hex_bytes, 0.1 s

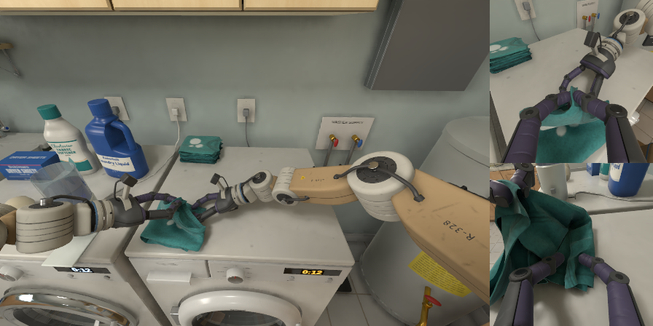R -155 467 399, -89 46 3, 10 12 99, 20, tips 0 -18 146, 0 18 147. L -182 378 353, 60 46 65, 74 0 -67, 0, tips 0 10 144, 0 -7 144. Base. Head -9 36. Camera 490, 0 58 81, 100 0 0

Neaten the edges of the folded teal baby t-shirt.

7FF7F07FC800800800D71800800800800800800800800800800800800FFF800800800800800800800800800800800
